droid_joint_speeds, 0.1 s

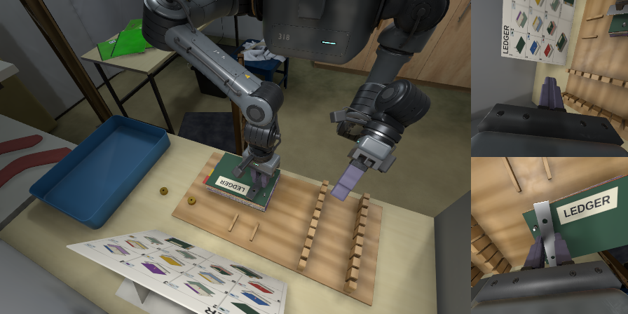R joints 99 8 -116 98 -64 6 7, 432 -9 89, 0 0 -100, -14 -99 0, 23. L joints 10 -6 -6 135 35 -100 56, 506 195 261, 72 -25 -65, -67 0 -74, 0. Torso joints 412. Base. Camera 817 141 704, -55 -33 -77, -43 90 -7

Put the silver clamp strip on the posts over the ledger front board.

[0.05, 0.01, -0.04, 0.17, 0.04, -0.06, -0.27, 1.00, 0.00, 0.00, 0.00, 0.00, 0.00, 0.01, 0.00, 1.00, 0.001, 0.000, 0.000, 0.00]
